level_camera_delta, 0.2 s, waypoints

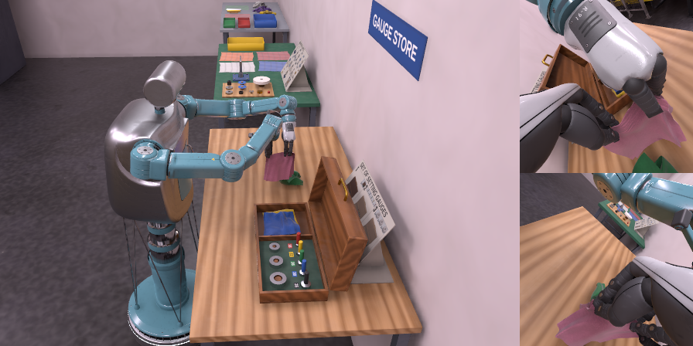R 40 947 1653, 0 100 0, 3 0 100, 0, tips 13 36 123, 22 41 122, 4 48 126. L 125 945 1659, 0 100 0, -15 0 99, 0, tips 14 -36 125, 24 -49 125, 7 -51 125. Base. Camera 1143, 0 53 84, 100 0 0

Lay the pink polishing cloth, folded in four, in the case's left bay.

R500500500500500500500t504519493i499496498m501489494 L500500501500500500500t503476490i496511495m498509495 B502454495
